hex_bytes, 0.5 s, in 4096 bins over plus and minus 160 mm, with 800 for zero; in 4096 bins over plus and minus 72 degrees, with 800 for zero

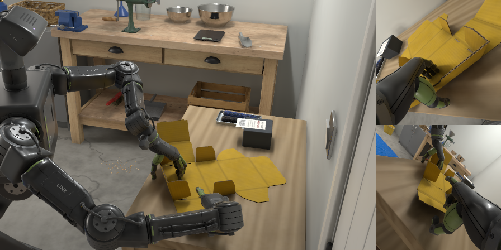R 75 833 986, -6 94 33, -15 -33 93, 61, tips 16 17 107, 27 143 97, 6 44 74, -10 40 66, -21 39 60. L -48 852 1240, -3 100 -4, -99 -4 -13, 72, tips 15 -2 124, 20 -90 125, 3 -88 124, -13 -84 122, -26 -83 111. Base. Camera 871, 1 47 88, 100 -3 0

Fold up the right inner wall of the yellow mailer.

82C9C786878580D8065A7800800800800800800800800800800800800800800800800800800800800800442800800800800800800800800800800800800800800800800800800
